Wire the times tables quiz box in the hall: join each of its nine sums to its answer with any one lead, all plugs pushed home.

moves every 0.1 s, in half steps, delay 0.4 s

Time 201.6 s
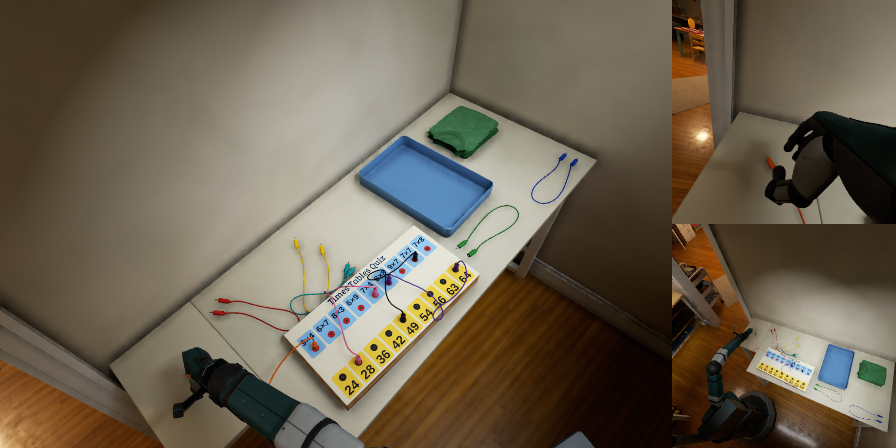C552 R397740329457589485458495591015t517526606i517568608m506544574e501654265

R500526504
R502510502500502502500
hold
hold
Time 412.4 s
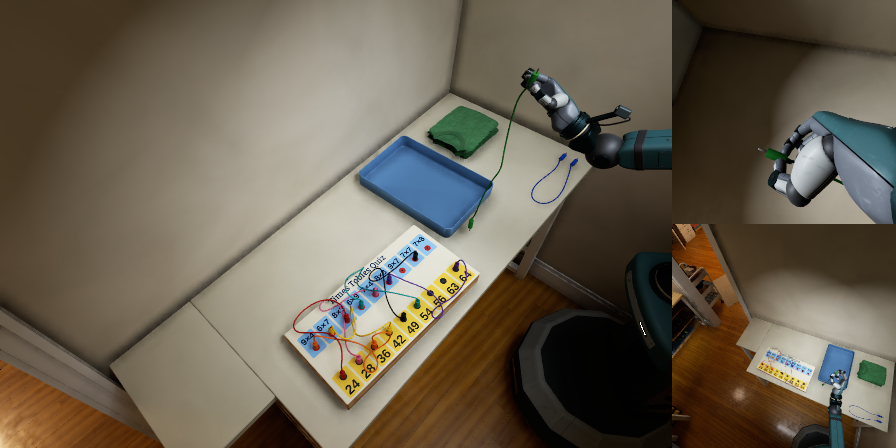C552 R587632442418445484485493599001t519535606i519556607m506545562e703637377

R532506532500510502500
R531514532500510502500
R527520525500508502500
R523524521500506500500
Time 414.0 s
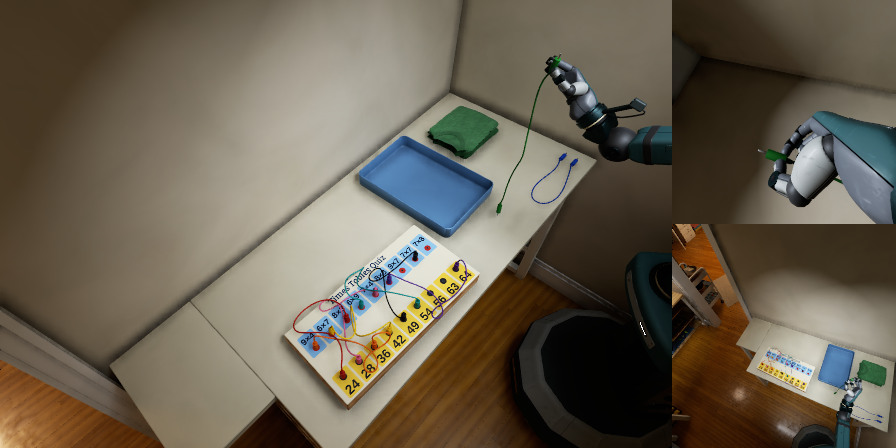C552 R602636457418443498501495600002t519534607i519556607m506545562e704638374

R502512496
R505528488
R505550478502498498500
R502568466504498496500
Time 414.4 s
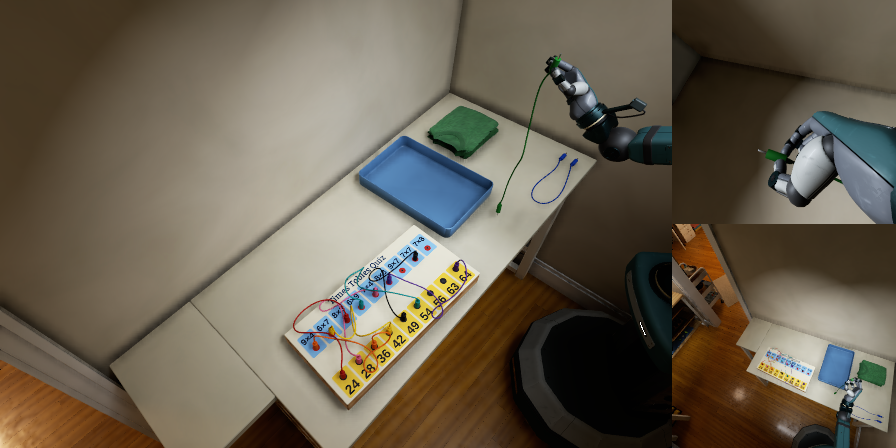C552 R602636457418443498501495600002t519534607i519556607m506545562e704638374

R484574451512498491500t502510495
R465572438525500485500t502512494i502490495
R449566431535502484500t502513493i503489494
R441560429541504484500t501515491i503487492
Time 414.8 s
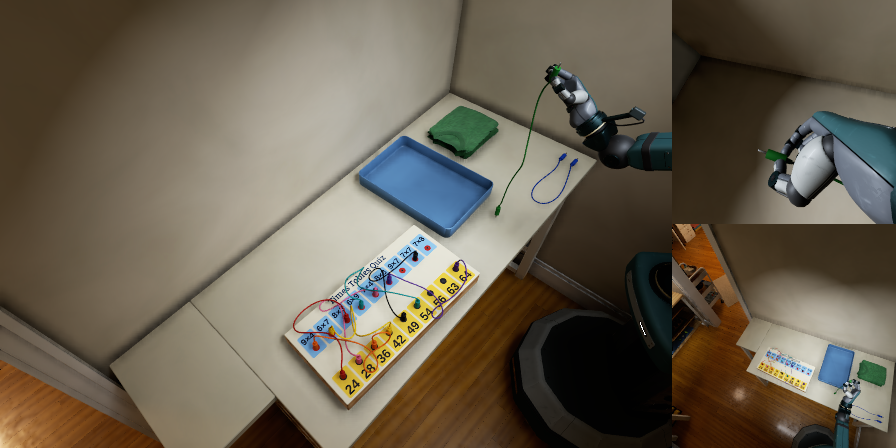C552 R603642454417444497501494600002t519534607i519556607m506545562e704638374

R441558431547508488500t501517490i501484489
R447556435551514490500t502519489i497484488
R451556444551518488500t503518489i502484489
R454554450549522480500i503484490
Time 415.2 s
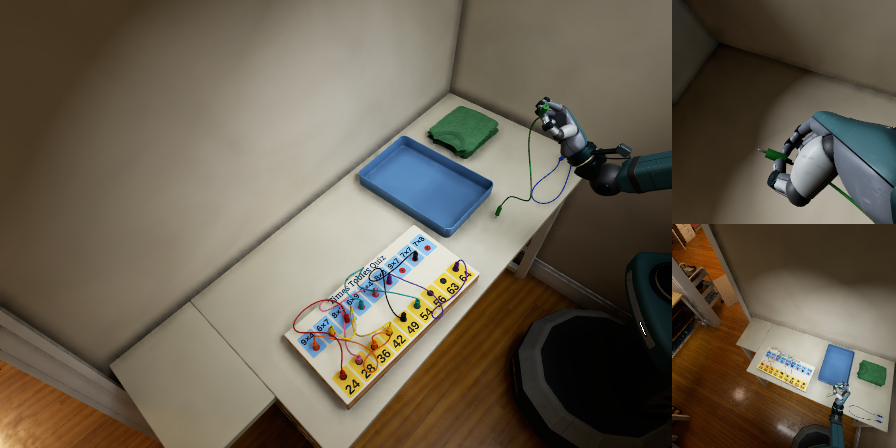C552 R597658442412453489500478598002t520534607i521557608m506545562e698637380

R448548459542522470500
R444542467534518460500
R455532472523514449500
R469524474517510443500
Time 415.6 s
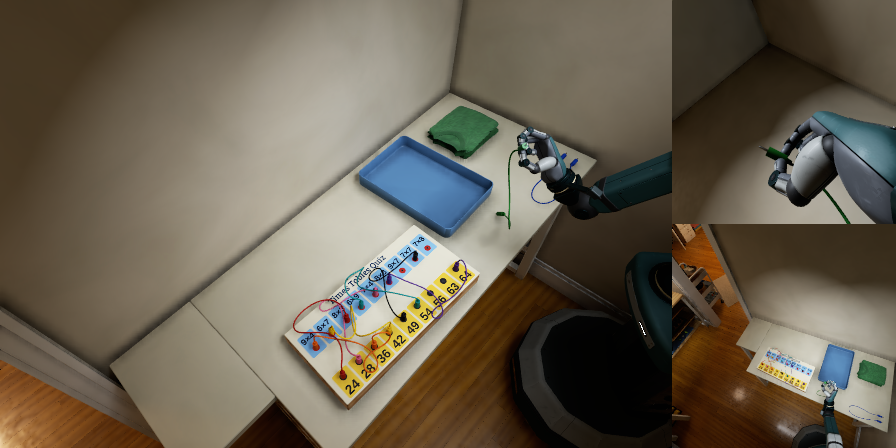C552 R586671430407467484505445583001t519535606i519556607m506545562e682638389

R479524471519506443500
R480530467527504445500
R490536461536502450500
R500540456544498456500
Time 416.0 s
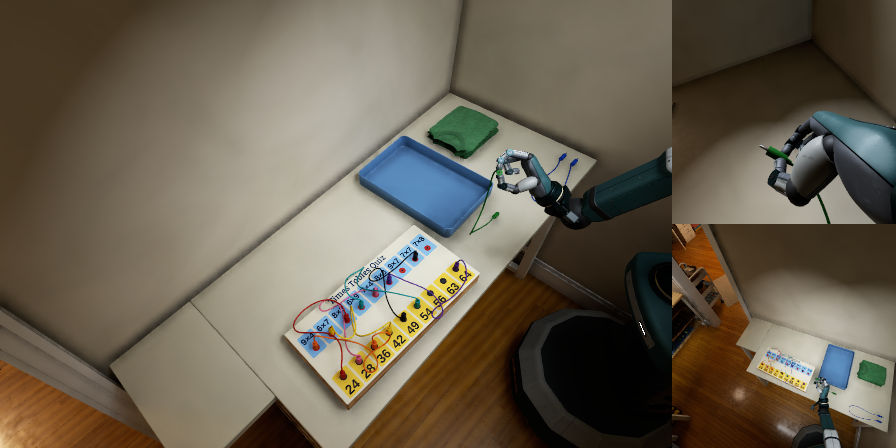C552 R575682424400499493496425567000t520535606i519556607m506545562e681638388

R494542458548496460500
R480544461548492462500
R472546463548490464500
R472544463548488466500
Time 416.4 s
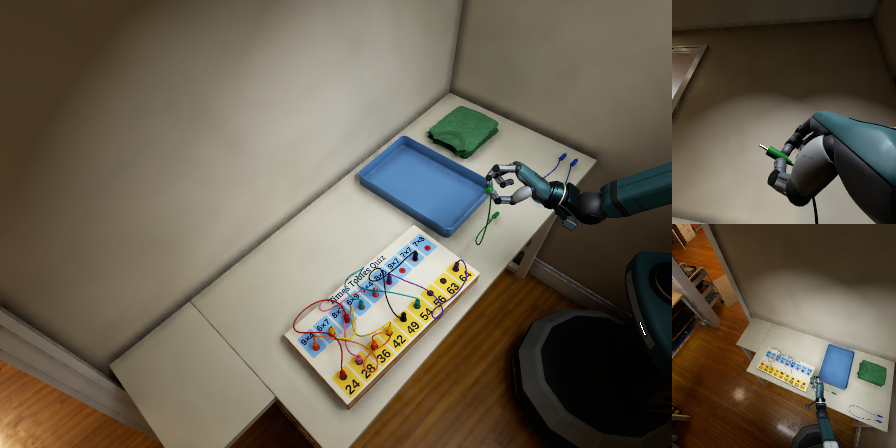C552 R571690417407538501468420552000t520535606i519556607m506545562e693637383

R468544462550486466500
R464540462550484470500
R460540462549482472500
R458540462549480472500t502517491i504484489
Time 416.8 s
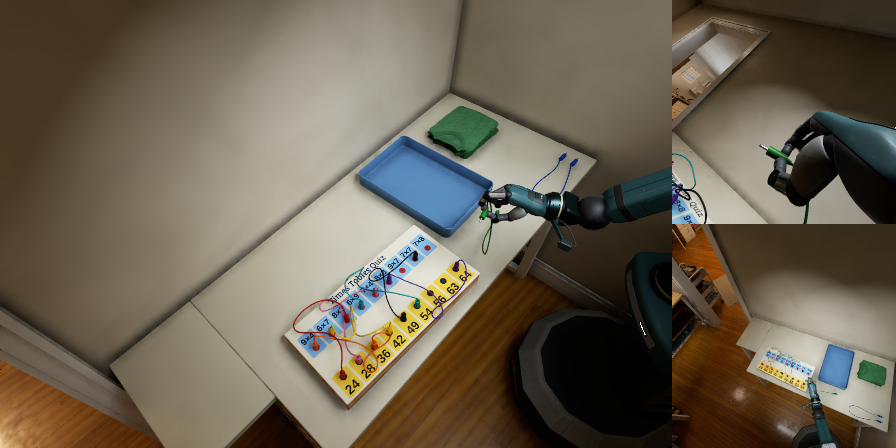C552 R569700410421560516443420520000t520535606i519556607m506545562e694637383

R452538462551478474500
R448534461551476478500
R446534463549476480500
R446536463549474480500
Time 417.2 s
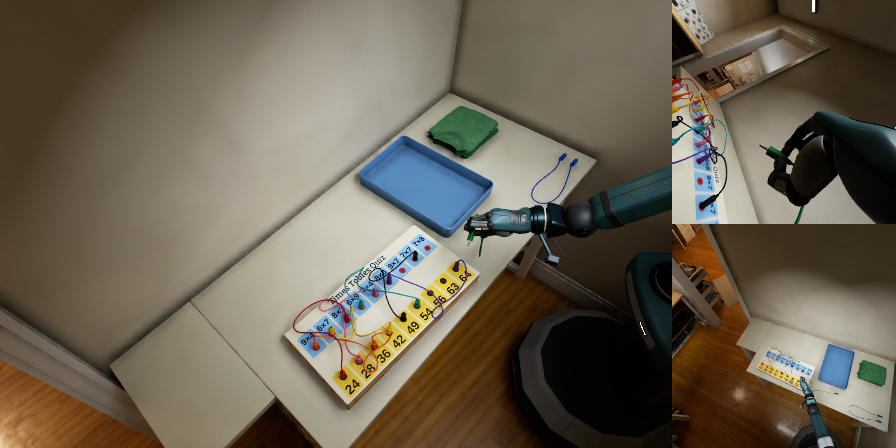C552 R561710403434568532426435484000t520535606i519556607m506545562e686637384

R450552464547474482500
R456570468541478486500
R469586478526484491500
R485592487512492497500
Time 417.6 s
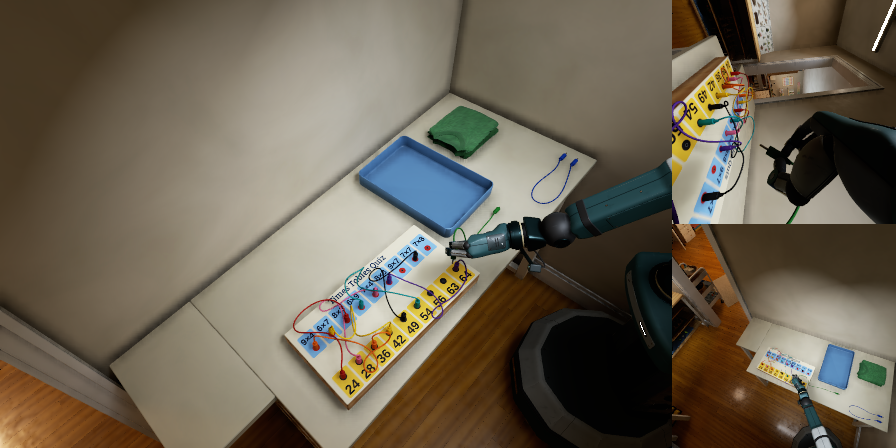C552 R550718396439564546422462450000t520535606i519556607m506545562e674639384

R496572492504496500500t500515492i503485490
R500548496t500511495i503488493
R500522498t500507497i502492495m500500499
Rt500507497
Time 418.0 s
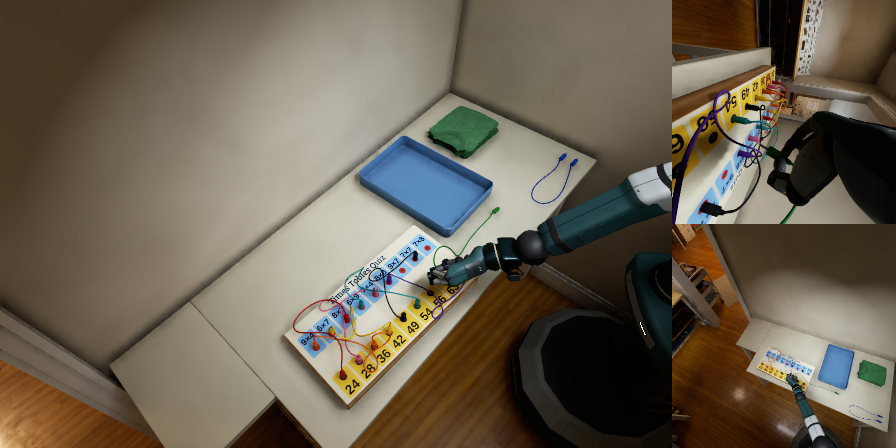C552 R541733391438556554429488431000t520535606i519556607m506545562e659645383

Rm500500501
Rm500500501
hold
hold
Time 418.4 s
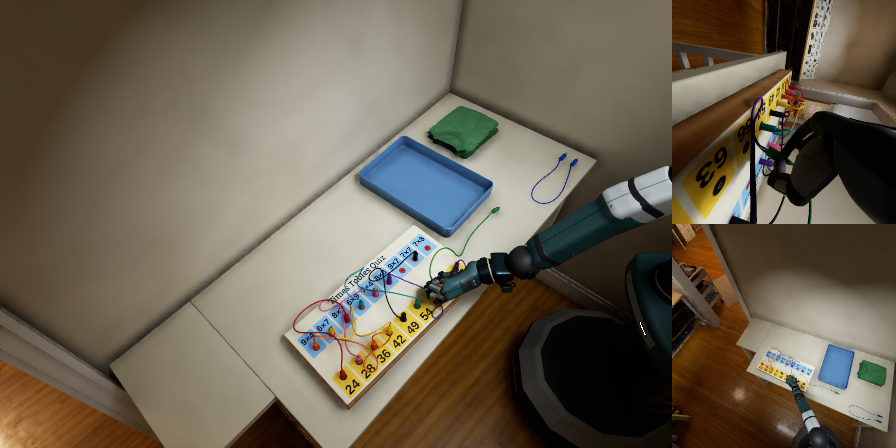C552 R540744390437555555430490429001t520535606i519556607m506545562e651649383

hold
hold
hold
hold
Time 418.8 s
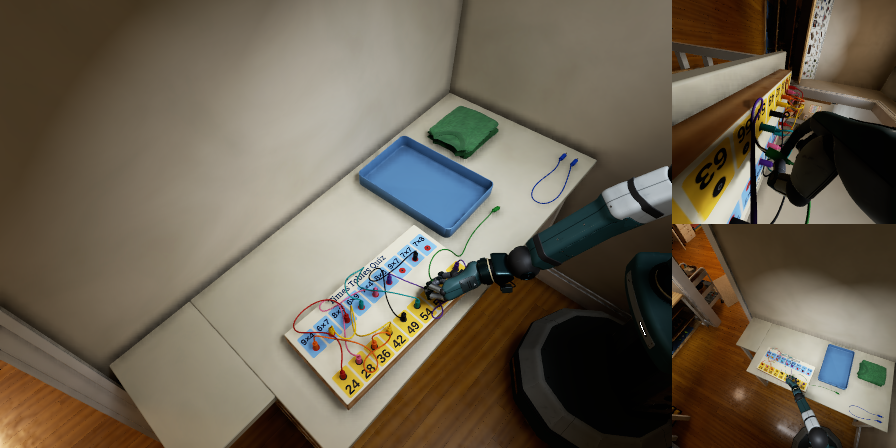C552 R540744390437555554430490429002t520534607i520556607m506545562e651649383

hold
R502500502504498502500
R502502502510496506500
R504504502519492513500
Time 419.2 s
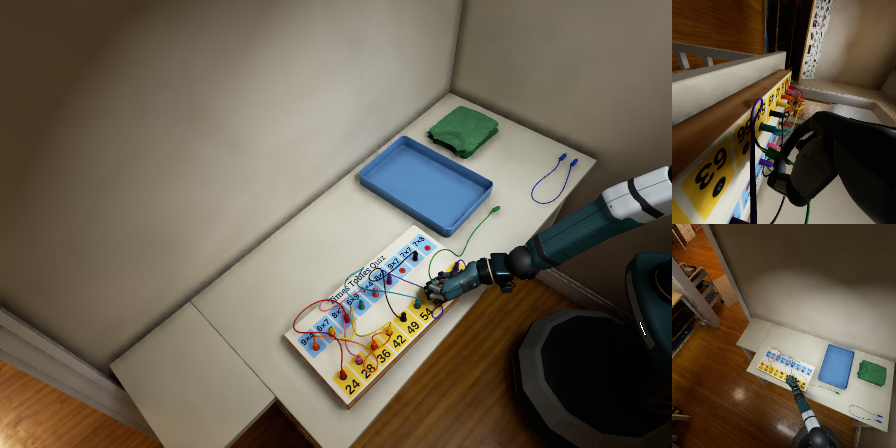C552 R540744390437555554430490429002t520534607i520556607m506545562e651649383

R506506502525492517500
R506512504523492515500
R502518502515496511500
R498516498508496506500
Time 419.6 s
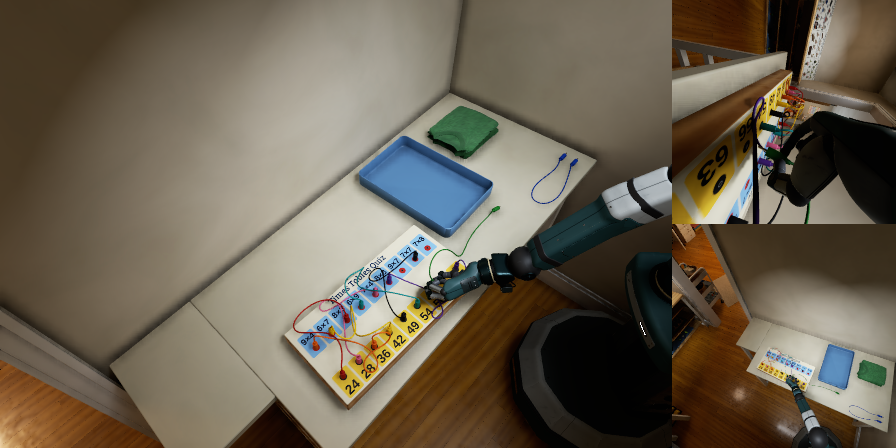C552 R540744390435552555431491428002t520534607i520556607m506545562e650649383

R496510492
R496506494
R498508498
R500508500
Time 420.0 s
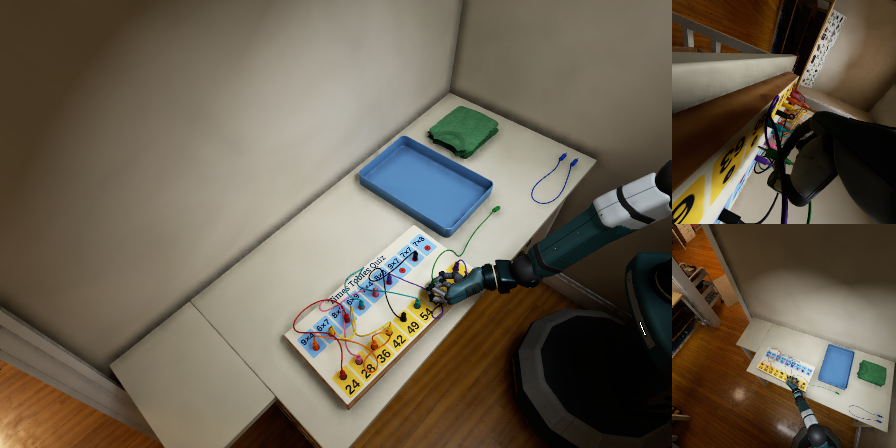C552 R541746391427536559436495423002t520534607i520556607m506545562e646652383

hold
hold
R500502500
hold
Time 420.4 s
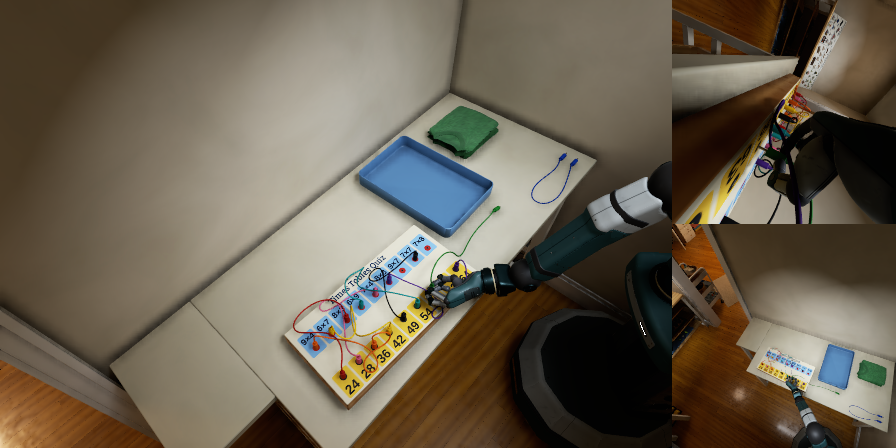C552 R540748390426534558437496423002t520534607i520556607m506545562e644653383

hold
R500504500t501511495i501489493
R500506502t502513494i502488492
R500512502t502514493i502486490
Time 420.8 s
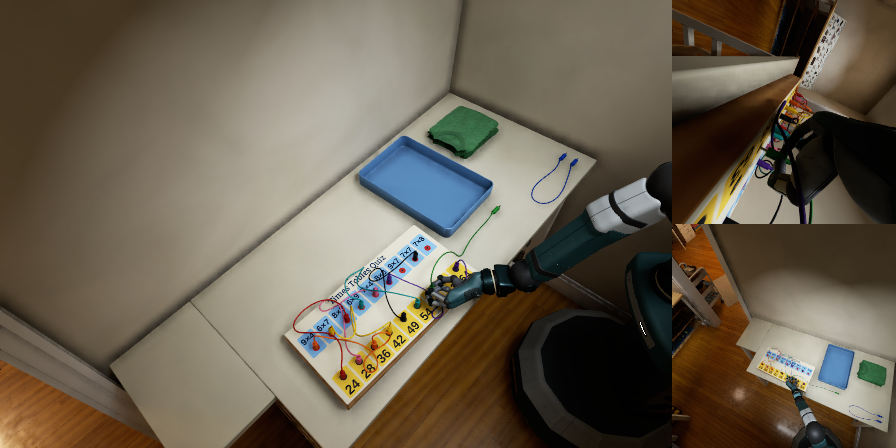C552 R540748390426534558437496422002t520534607i520556607m506545562e644653383

R502516500t502516492i502484489
R502520498t501518489
R502522500
R500524500
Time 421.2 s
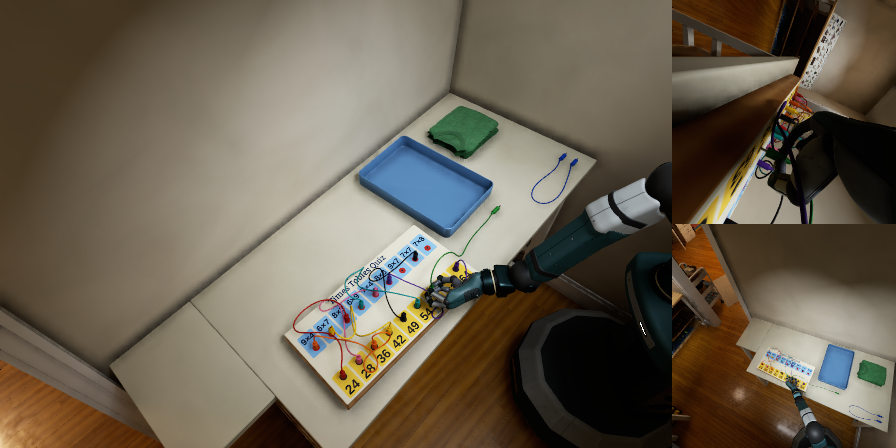C552 R540748390426534558437495423001t520535606i521556608m506545562e643654383

R500526500i504483490
hold
R502516502
hold
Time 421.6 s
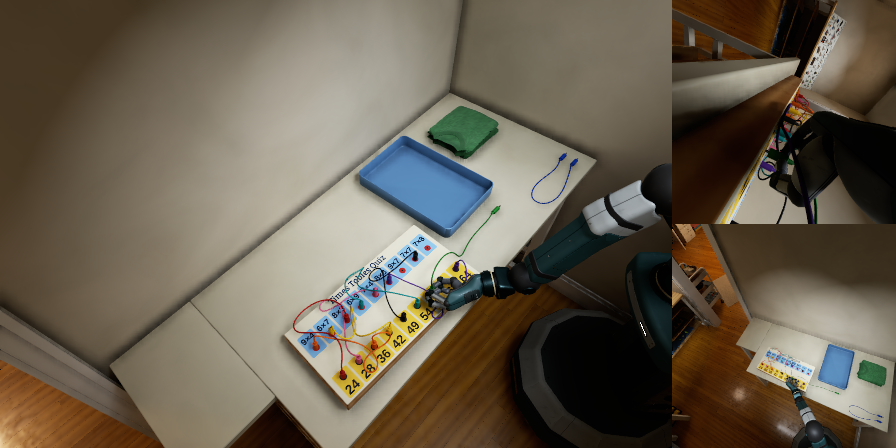C552 R540750389426534558437495422000t517535606i519556607m506545562e642655383

hold
R500508500t504515492i503485491m500500501
R500500500t503505497i501496496m500499505
R500498500t502495498i499509499m500498510
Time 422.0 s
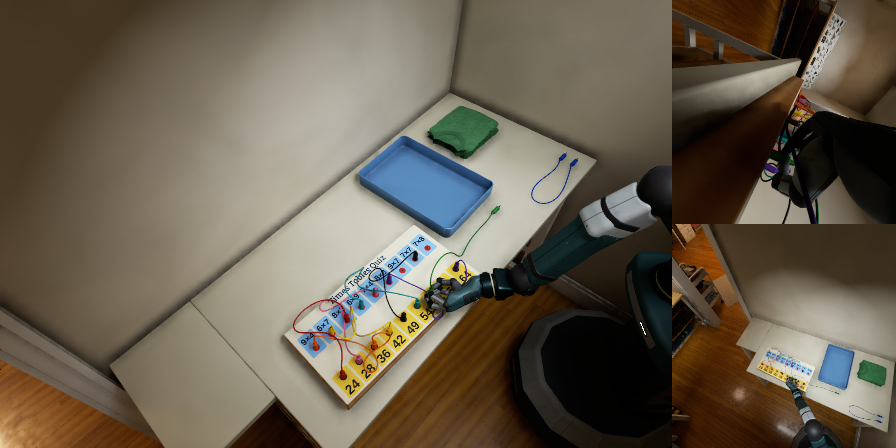C552 R540752389426534558437495423000t515536606i518557608m506545562e641656383

R502496500502500500500t501488501i498514500m500500508
R506490496t501487502i498515501
R514480491500498500500t500491502i499508501m500500502
R529466479500496500500t500497500i500502500m500499503
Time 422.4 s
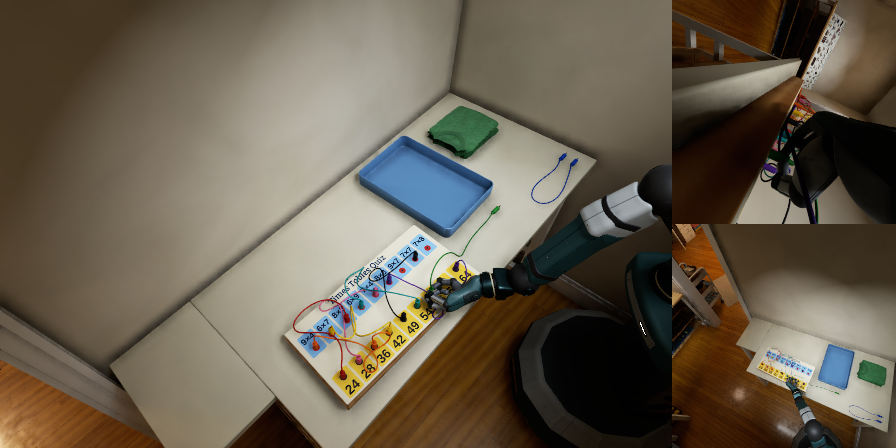C552 R540752389426534558437495422001t516535606i519557607m506544565e641656382

R539450472500494500500
R543428478494496496500
R540416494488502491500
R545430530479514483500
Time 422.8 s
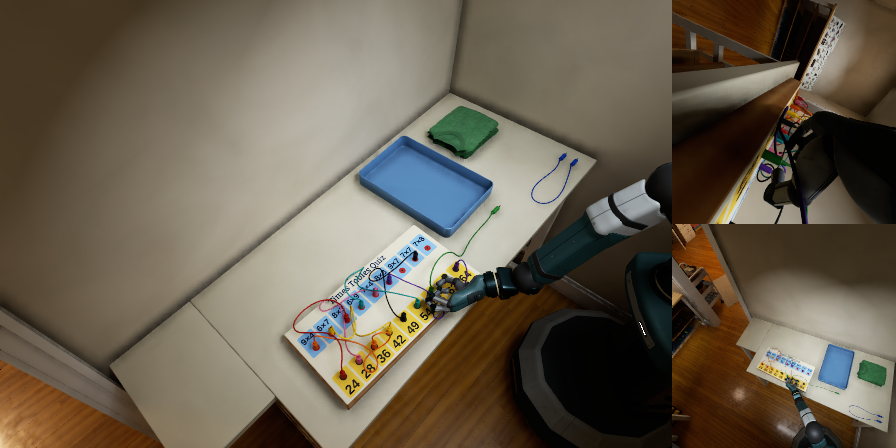C552 R543749388425534557438496422020t517523607i517572608m506544572e644654382

R553456567471526475500
R558484587469532476500
R563506595471534479500
R563518599473536481500
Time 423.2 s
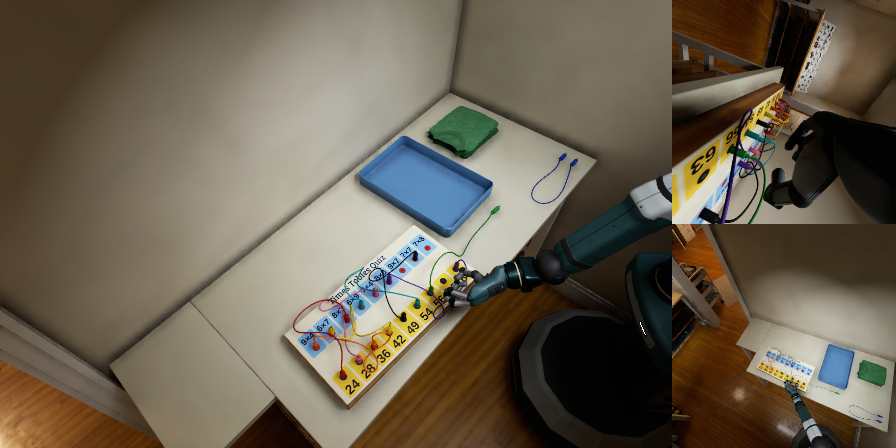C552 R552734385427541555438494422020t517523606i517571608m506543575e661644381

R565524601475538483500
R565530603477540485500
R565534603477540487500
R563536603477542489500
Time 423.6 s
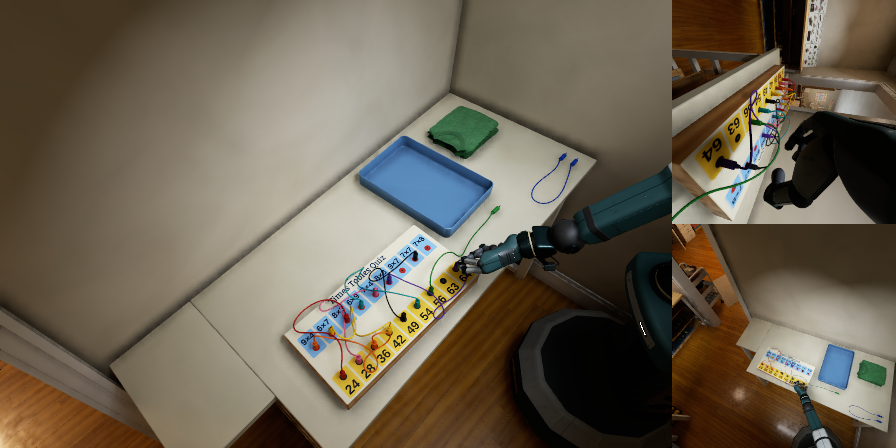C552 R566732402449564557420490441020t517523606i517571608m506543575e677639384

R563538601477542489500t500504500i500496500
R561542599477544489500t500504499i500496499m500500499
R559546595474544491500t500504500i500497500m499500500
R552550587472544491500t501504499i501495498m500500499
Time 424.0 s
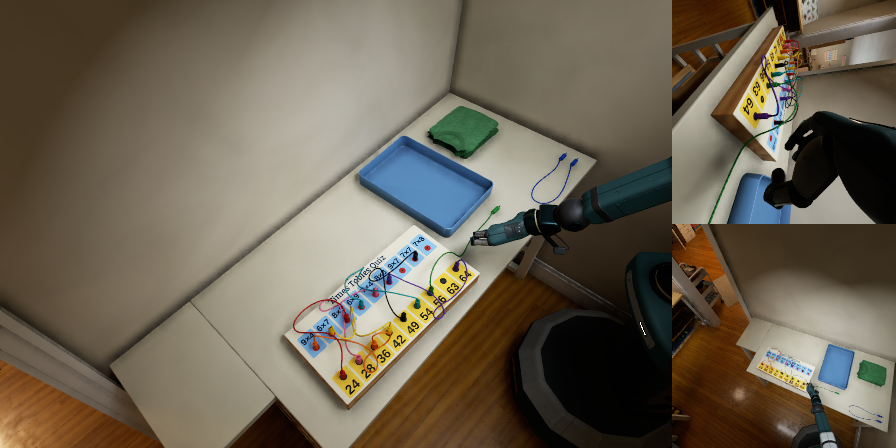C552 R581739423473579555406490468020t517523606i517571608m506543575e683638386

R544552574472542491500t501501501i500499501m500500501
R530546551480530493500t501502499i501496499m500500499
R517536531488518495500t500498501i500501501m500500501
R507520516494508498500t500499500
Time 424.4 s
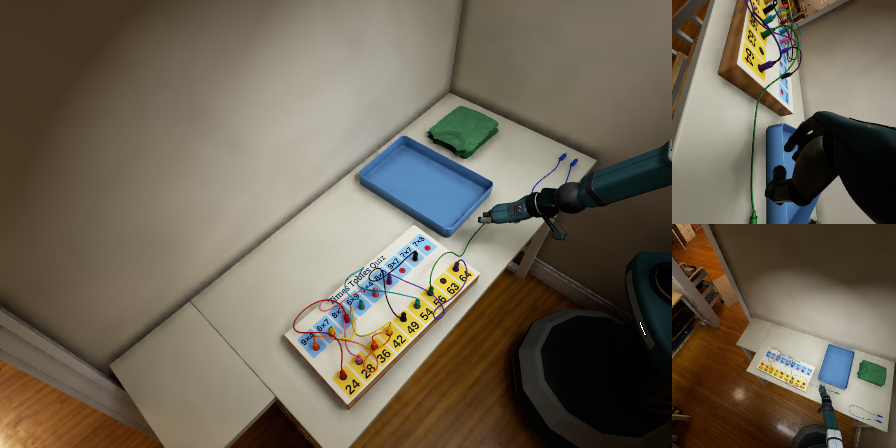C552 R594749441495590544400494501014t517527606i517567607m506543574e680638390

Ri499502501
hold
R502500502500500500500
R502496502t499495500i499505500
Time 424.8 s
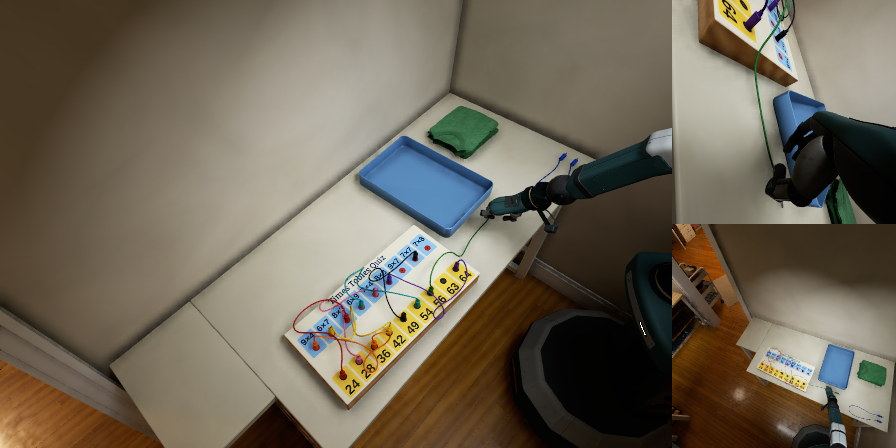C552 R600758449506595531402500521011t518528606i518565607m506543574e674641397

R502474506504498500500
R503458518510494500500
R509474555518492497500i500501500
R514504587526492495500
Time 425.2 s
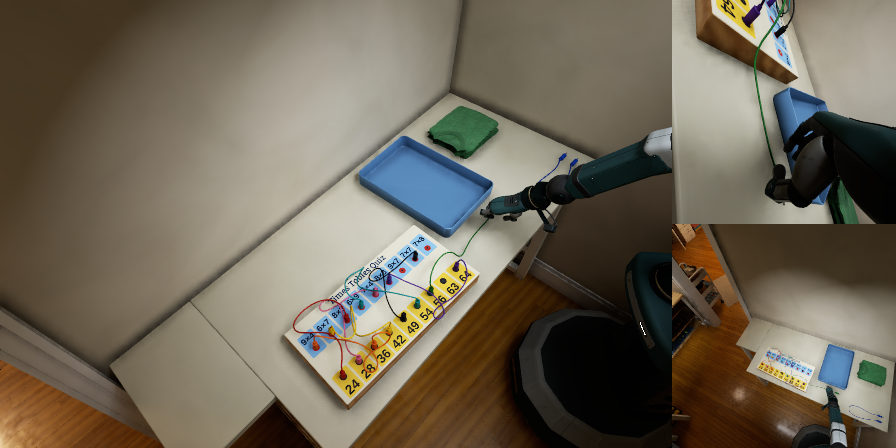C552 R600758450507595530402500522013t518527606i517567608m506543575e673641398

R510532575524492495500
R508544540516492497500
R505532516510496498500
R504512506
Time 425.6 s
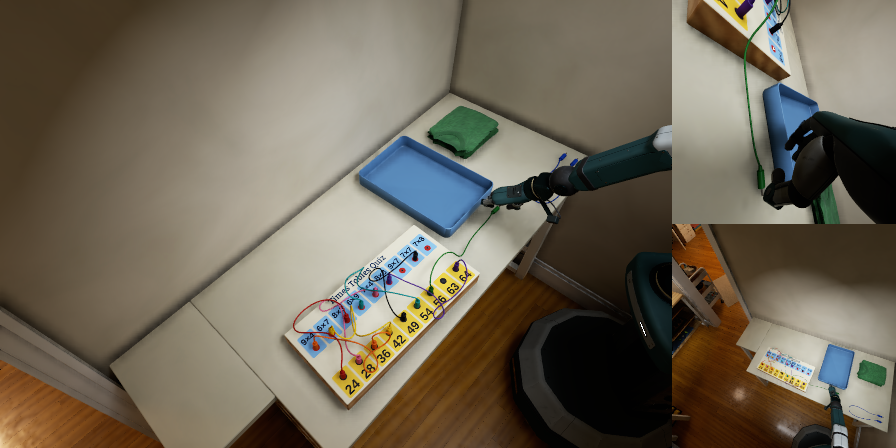C552 R601752458507591540402499517020t517522606i517571608m506543575e676640396

hold
hold
R500512500
R500526500
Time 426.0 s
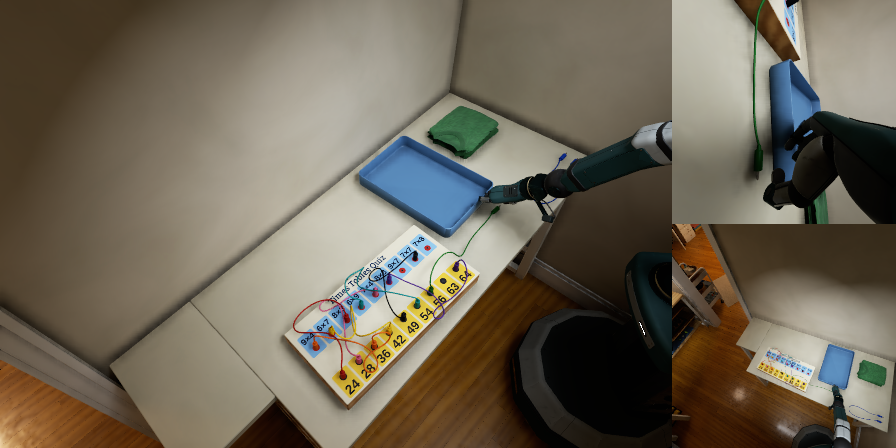C552 R603759466506587550401500513020t517522606i517571608m506543575e670643404

R500536498
R500540496t501506500i501495500
R500532498500500500500t501510500
R498520498i501495500
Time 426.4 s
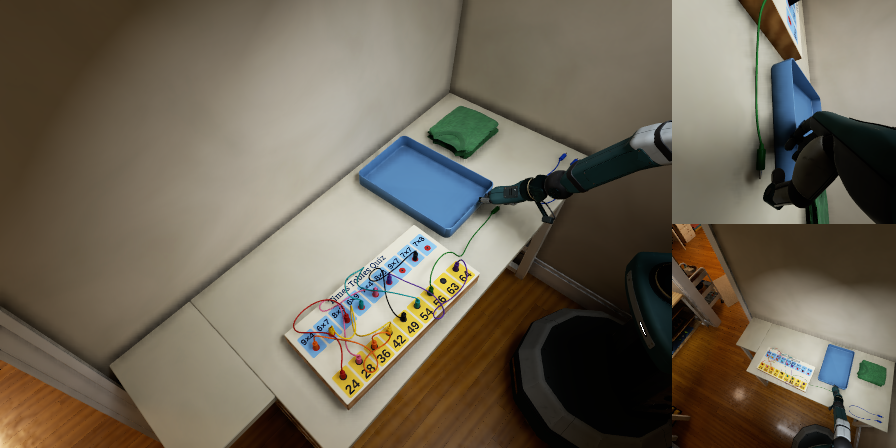C552 R603761467506586550401500513020t517522606i517571608m506543575e670643404

R498510500t500501500i500495500
Rt500498500i500495500
R500500500t500499500
R500500498502498500500t500502500
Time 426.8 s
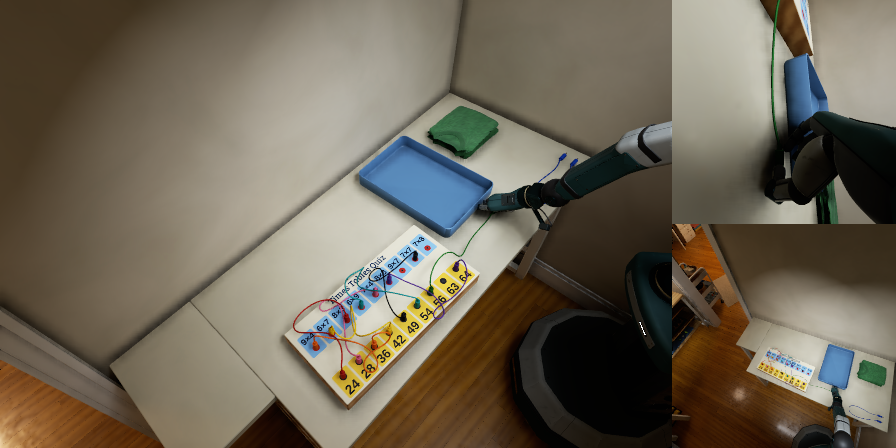C552 R603768466506587550401500513011t517529606i518567608m506543575e665646408

R500500498508492498500t500502499i501497499m500500499
R500498500516486499500t501508497i502492496m500500497
R500498500528480499500t500502499i500498499m500500499
R502502498536476500500t500505498i500496498m500500498
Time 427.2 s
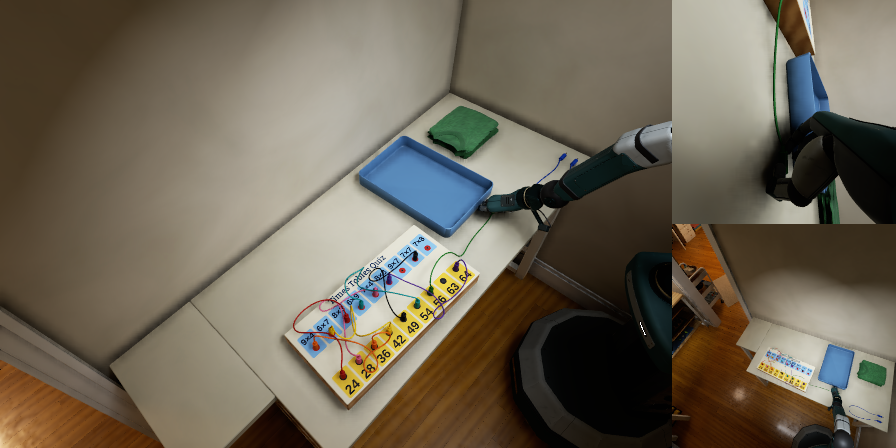C552 R603769466506586550401500513008t518529606i518562608m506543575e664647409

R500504498532480500500t500505498i500496498m500500497
R500504498524486501500t501506498i501495498
R500506500514492501500t501511495i502490495m500500497
R500508500t502515492i503486492m500500497
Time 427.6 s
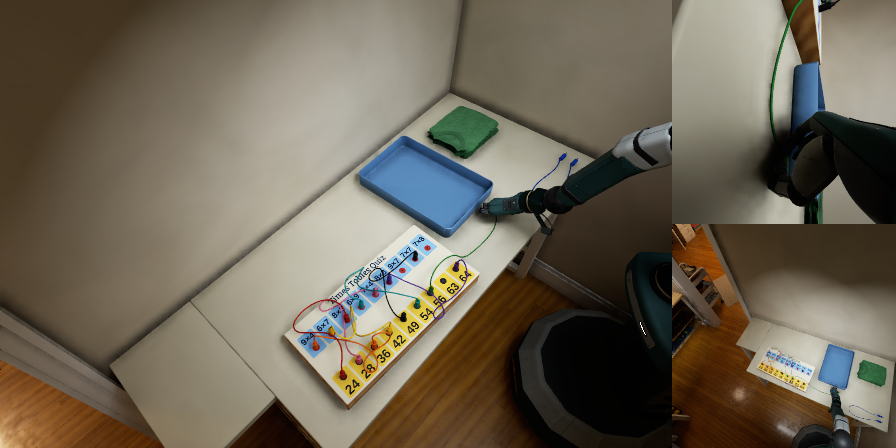C552 R603768467500577563400500501003t518533605i519558606m506543573e663647409

R500508500m500500497
R500506500t502517491i503484491m500500497
R500498500m500500497
R500488502m500500497
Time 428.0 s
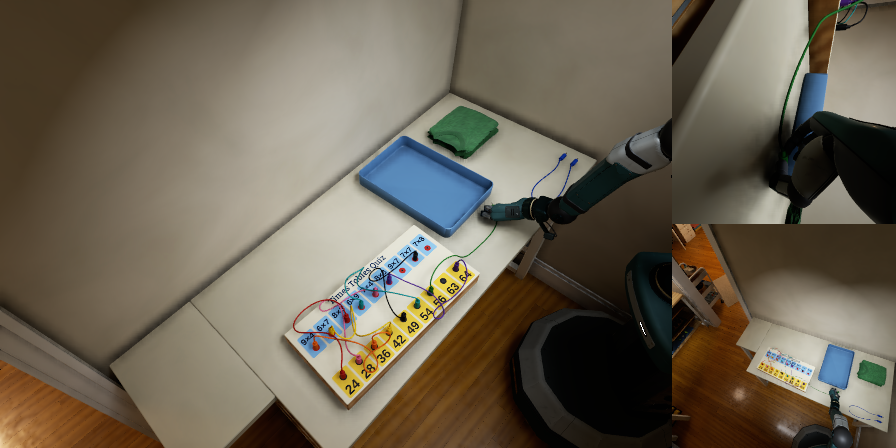C552 R602769467494567574400500491002t517534605i519558606m506543569e660649411

R500472502
R500462500
R500466500t503517490m500501499
R500476500
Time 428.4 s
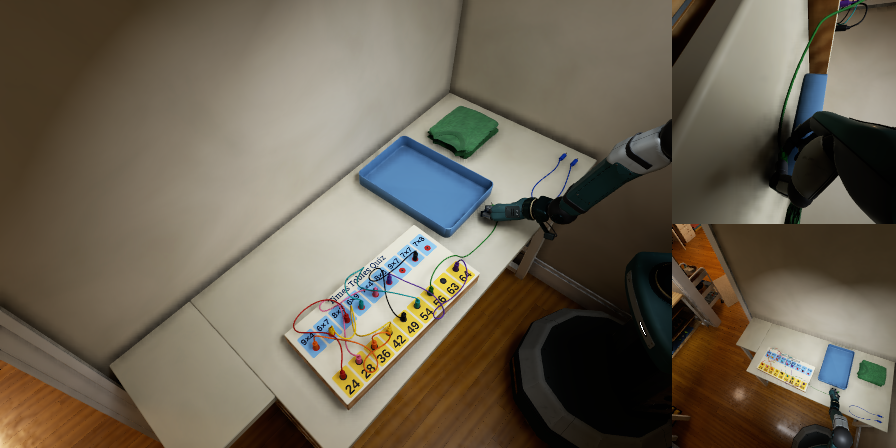C552 R602768466494567574400500491001t517534606i519558607m506543565e661649411

R500486500
hold
hold
hold
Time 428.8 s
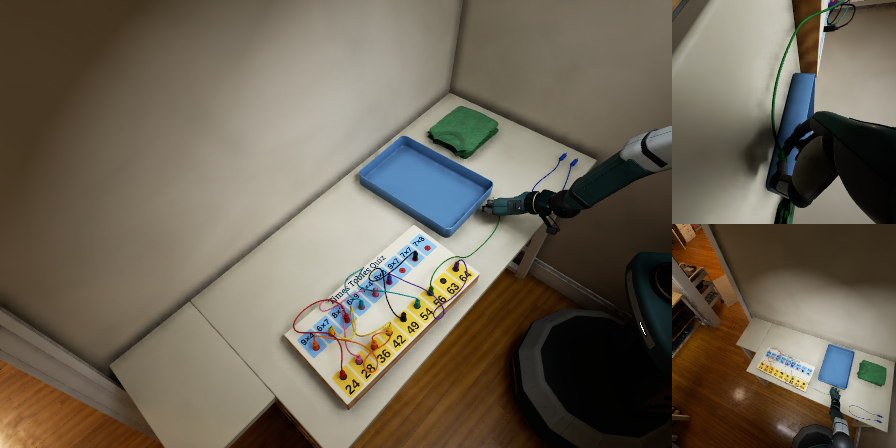C552 R602762467494567574400500491002t517534606i519558607m506544564e665646407

R502490500
R500476500498502502500
R492456494490508510500
R485440487479514515500
R481434479469520523500
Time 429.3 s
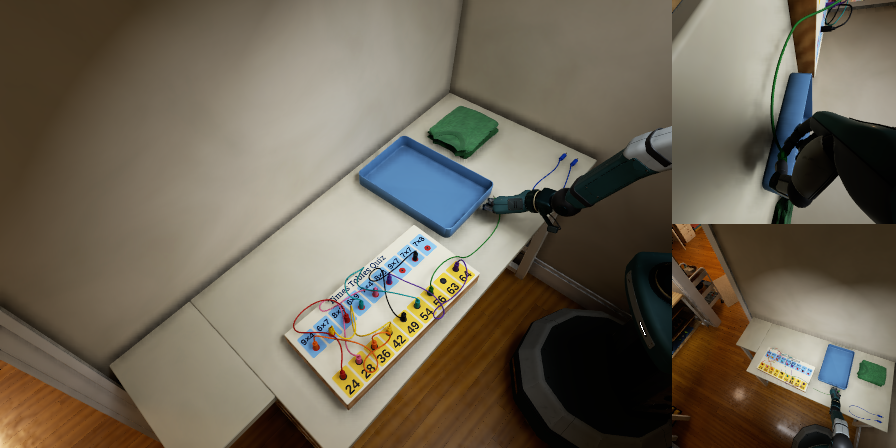C552 R602760467494567574400500491002t517534606i519558607m506544563e667645406

R475440475463524528500
R467448472459526528500
R459456472459526528500
R453466472458524530500
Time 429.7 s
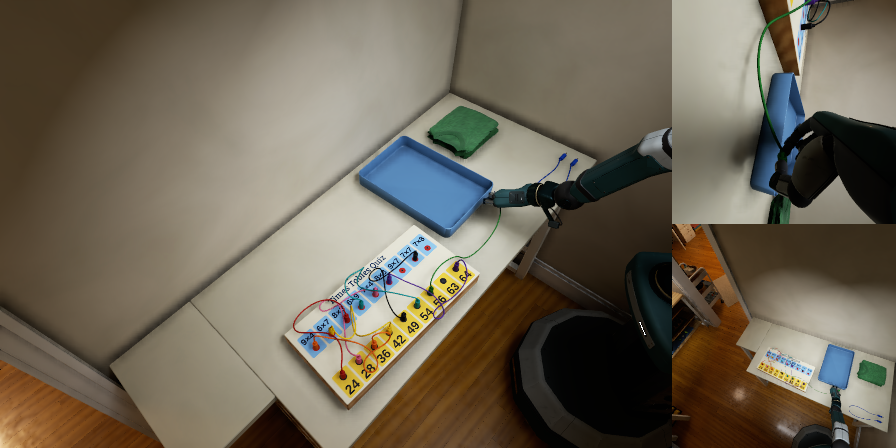C552 R601752465493572569400493497002t517534606i519558607m506544563e673641400

R445476469459524528500
R441482469457524528500
R442484467457524526500
R442484467457524526500
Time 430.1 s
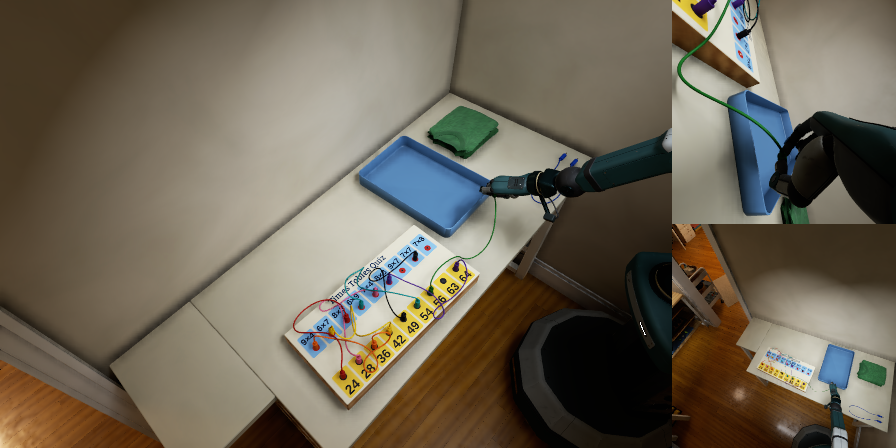C552 R594741459487588547405475521002t517534606i519558607m506544563e680639394

R440484467457524526500
R440486467455524524500
R440488465455524524500
R444492465455524524500
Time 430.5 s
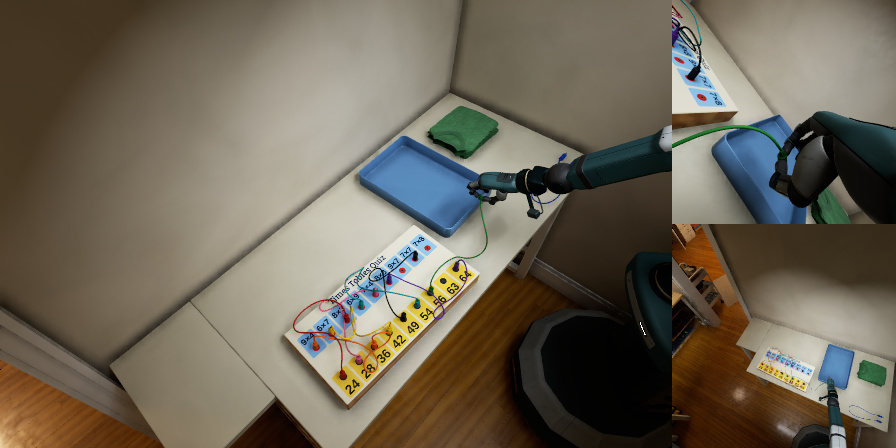C552 R581736451474594521418468547002t517534606i519558607m506544563e677639394

R446496463455524522500
R452506456455524520500
R460516452457522520500
R472534459465518516500
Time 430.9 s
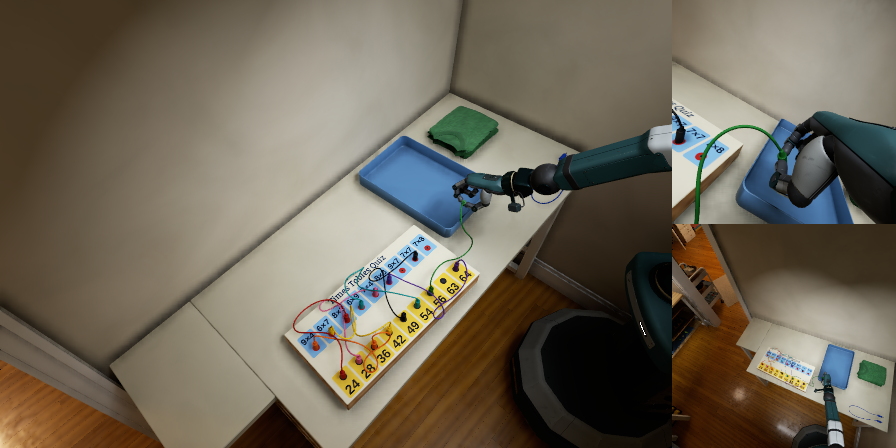C552 R568733444459591495435474571002t517534606i519558607m506544563e672641395

R481548469476512509500
R489550483488506505500
R496546494
R500534498
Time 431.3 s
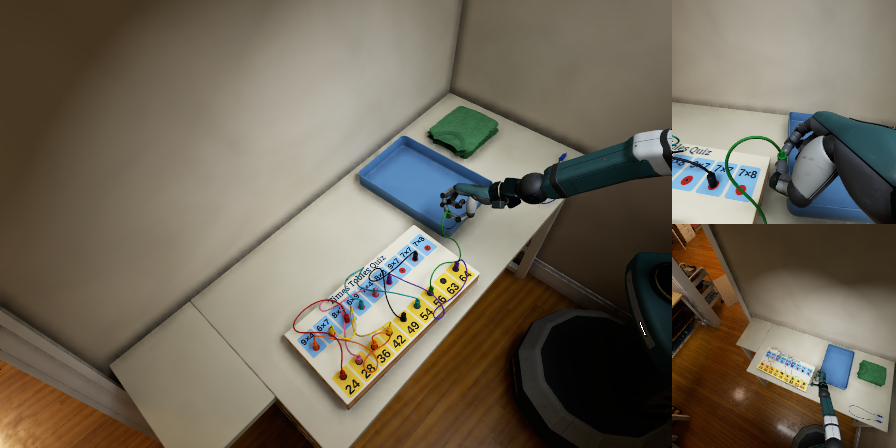C552 R557734434442578476452492587002t517534606i519558607m506544563e666643395

R500520500
R502510500
hold
R500500500
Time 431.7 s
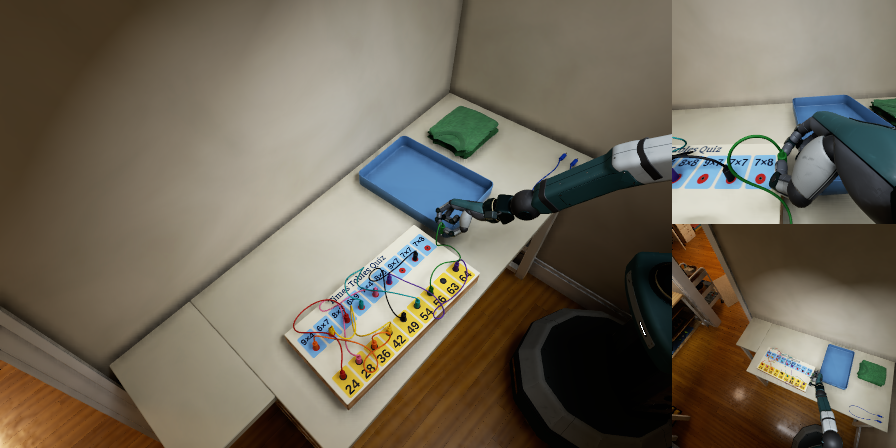C552 R554744430437572470457500590002t518534606i519558607m506544563e659646397

hold
hold
R492500496500498500500
R479502489502494498500
